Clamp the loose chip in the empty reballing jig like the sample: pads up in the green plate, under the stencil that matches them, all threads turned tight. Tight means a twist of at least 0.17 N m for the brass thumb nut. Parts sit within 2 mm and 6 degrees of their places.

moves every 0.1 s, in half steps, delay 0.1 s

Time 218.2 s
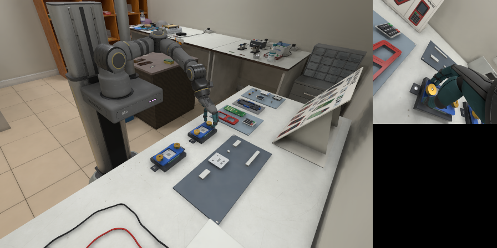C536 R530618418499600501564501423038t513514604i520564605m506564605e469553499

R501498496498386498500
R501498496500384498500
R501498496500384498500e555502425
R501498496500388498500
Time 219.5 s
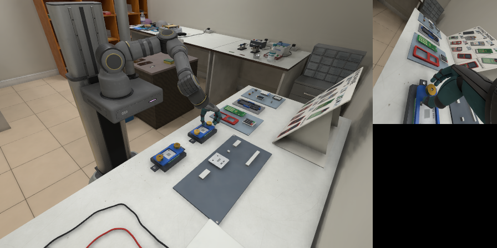C536 R530618417500600500597500525035t513515604i520563605m506563605e482552480

Rt500504500i500495500m500495500
Rt500504500i500495500m500495500
Rt500504500i500495500m500495500
Rt500504500i500495500m500495500
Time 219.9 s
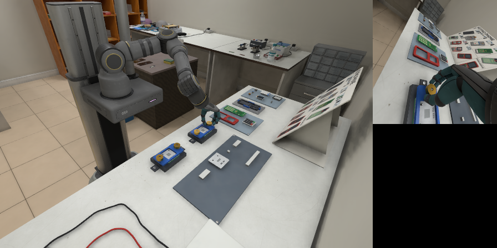C536 R530618417500600500597500525024t513520604i520556605m506557605e482552480

Rt500504500i500494500m500495500
Rt500502499i500498499m500499499
Rt500509497i499496498m499496498
Rt501516495i499493497m499493497
R498498498t501517495i499492498m499492497
Ri499491498m500492497
R500498498500512500500t500511497i499494498m500494498e496506509
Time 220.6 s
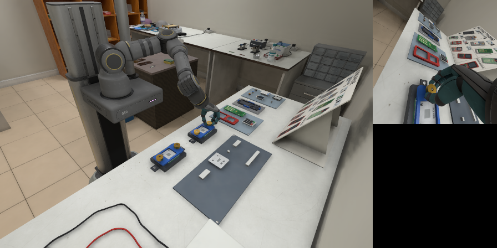C536 R530618418500600500597500525017t513524604i520553605m505554605e482552480

R500498500500526500500
R498498500500540500500
R498498500500550500500
R498498498500556500500
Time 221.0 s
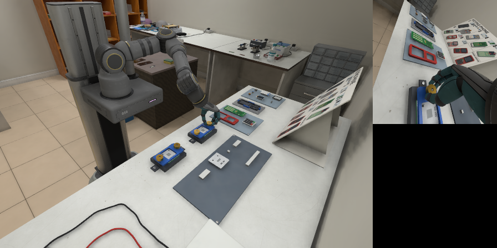C536 R530618418499600500600501505017t511524604i520552605m505554605e479552485

R498498498500556500500e471498546
R498498498500540500500
R498498498500522500500t504511497i499495499
Rt504513497m500492497
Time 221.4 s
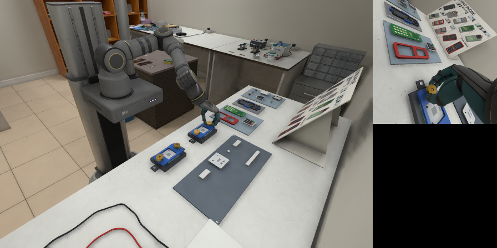C536 R530618418500600500598501480017t511524604i520552605m505555605e476551490

Rt505514496i498493498m500491496
Rt504516495m499490496
R498498498500502500500i498492497
R498498498500512500500
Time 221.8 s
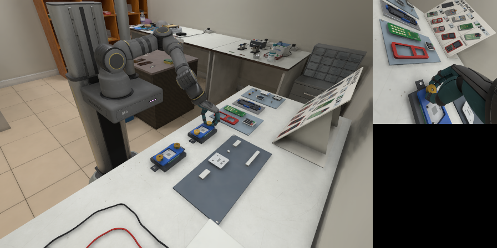C536 R530618418499600500598501478017t512524604i520552605m505554605e476551491

R498498498500526500500
R498498498500536500500
R498498498500540500500
R499498496498530500500
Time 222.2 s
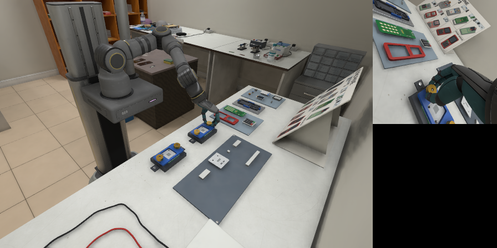C536 R530618418499600500593501463017t512524604i520552605m505554605e474551493

hold
R498498498500506500500
hold
hold
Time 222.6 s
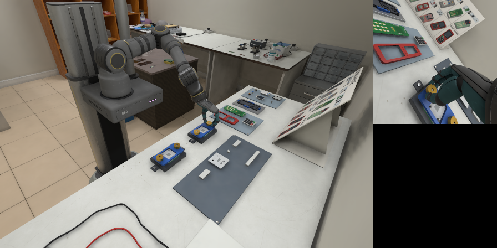C536 R530618418500600500589500454017t512524604i520552605m505554605e472551495

Rt504513496i499494498m500492496
Rt501505499i500498499m500497499
Rt500499500i500501500m500501500
Rt500499500i500501500
Rt500498500i500502500m500502500
Rt500498500i500502500m500502500
Rt500495500i499506500m500505500
Rt501493500i500509500m500507500
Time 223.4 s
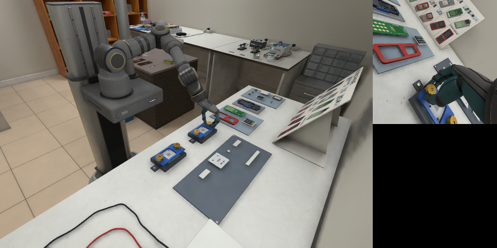C536 R530618418500600500589500454023t512521604i520556605m505557606e472551495

Ri500507500
hold
hold
hold
hold
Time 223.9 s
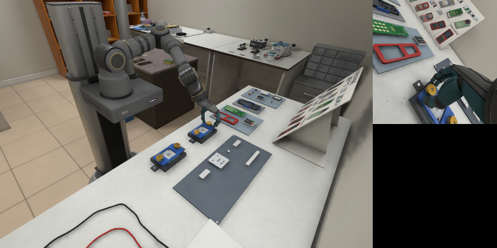C536 R530618418499600500589500454037t513515604i520564605m505564606e472551495

hold
R501500496
R510500490e507510495
R521500486
R528498491
R528498501
